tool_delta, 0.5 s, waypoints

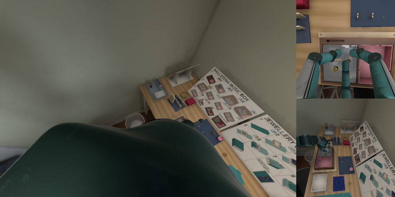R 278 728 162, 30 93 23, -5 25 -97, 23, tips 0 -20 152, 17 10 152, -18 10 152. Base. Camera 1607, 0 88 48, 100 0 0

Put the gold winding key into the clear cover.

R610510530506518568501t500499500i500500500m501500500 B500500500
